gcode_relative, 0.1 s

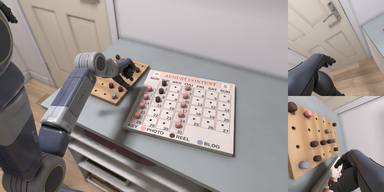R 483 -286 835, 16 -49 -86, 97 25 4, 21, tips 15 22 124, 15 73 126, 6 43 73, -10 40 65, -22 40 58. L 514 207 1006, 0 0 -100, -100 0 0, 96, tips 15 12 123, 21 -106 124, 4 -106 125, -13 -107 122, -28 -104 102. Base. Camera -80 -486 1353, 69 18 -70, 23 -97 -3

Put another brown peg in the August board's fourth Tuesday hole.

T1 G91 G1 X4.6 Y20.1 Z-1.9 A2.8 B0.9 C-2.1 S21.4
T1 M100 (little) 0.4 -1.0 0.8
